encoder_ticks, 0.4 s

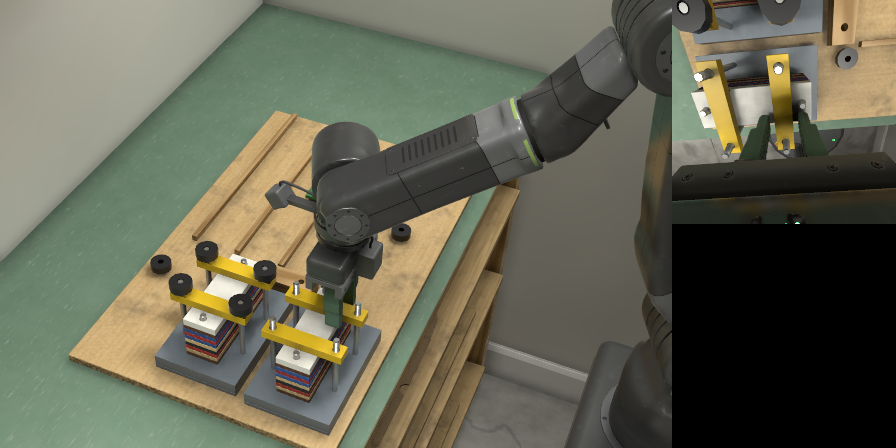R joints -25 25 94 0 61 24, 475 120 112, 0 0 -100, 1 -100 0, 32. Torso joints 412. Base. Camera 153 911 1008, 29 -69 -66, -91 -41 3
1766,2331,3119,2046,2743,2325,32,412,0,0,2048

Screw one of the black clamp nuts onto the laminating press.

1779,2304,3085,2049,2801,2182,43,412,0,0,2048
